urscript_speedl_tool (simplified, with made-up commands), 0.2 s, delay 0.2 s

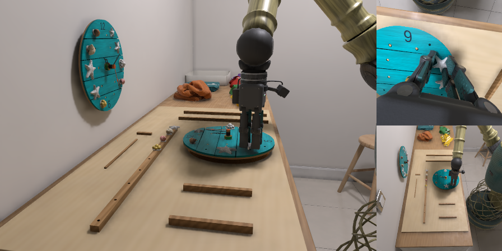R 160 252 732, 1 100 0, -35 0 -94, 26. Base. Camera 317, 0 28 96, 100 1 0

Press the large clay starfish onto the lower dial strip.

speedl(in_tool([-0.002, -0.003, 0.007, 0.00, 0.00, 0.00]), a=5)
rq_move(214)
set_base([0.000, 0.000, 0.00])
